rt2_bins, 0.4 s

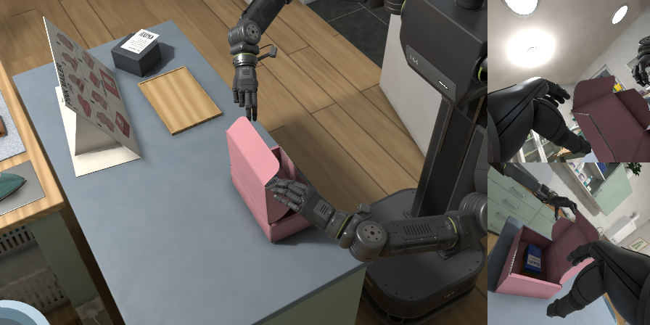R 554 -177 1035, 15 31 -94, 43 84 35, 73, tips 12 -3 104, 20 81 105, 5 82 105, -8 34 56, -18 33 49. L 624 138 1061, 38 -81 -45, -32 34 -89, 73, tips 13 3 105, 18 -82 105, 4 -82 105, -10 -82 102, -23 -79 90. Base. Camera 1042 832 2089, -27 -61 -75, -89 46 -5

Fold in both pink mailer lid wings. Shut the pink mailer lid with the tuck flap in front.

0 150 126 143 182 102 133 25 128 128 128 128 128 128 128 128 128 128 128 128 128 128 128 131 119 136 122 134 124 25 128 128 128 128 128 128 128 128 128 128 128 128 128 128 128 128 128 128
